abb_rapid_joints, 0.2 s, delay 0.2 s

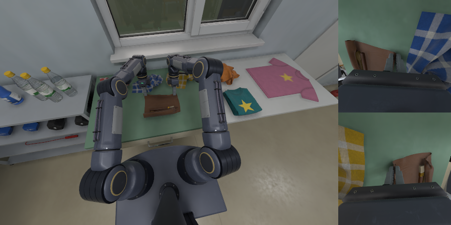R joints -5 66 0 54 -16 86 -73, 556 -144 784, -38 2 -93, -92 5 38, 5. L joints -12 79 3 32 -17 96 -74, 588 63 785, -37 2 -93, 93 -5 -37, 8. Torso joints 435. Base. Head -10 60. Camera 40 -12 1432, 49 -9 -87, -18 -98 0
T_ROB_R: MoveAbsJ [-5.0,65.5,0.4,53.8,-15.8,85.5,-72.9], vmax, fine, tool0;
T_ROB_R: g_MoveTo 4.7;
T_ROB_L: MoveAbsJ [-11.8,78.6,3.1,32.0,-17.4,96.3,-74.0], vmax, fine, tool0;
T_ROB_L: g_MoveTo 7.6;
Set_torso [435.4];
Set_base [0.0,0.0,0.0];
Set_head [-10.2,60.2];

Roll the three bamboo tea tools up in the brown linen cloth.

T_ROB_R: MoveAbsJ [-5.1,65.5,0.4,53.7,-15.8,85.7,-72.9], vmax, fine, tool0;
T_ROB_R: g_MoveTo 21.1;
T_ROB_L: MoveAbsJ [-11.8,78.8,3.1,31.6,-17.4,96.6,-74.0], vmax, fine, tool0;
T_ROB_L: g_MoveTo 21.1;
Set_base [0.0,-0.1,0.0];
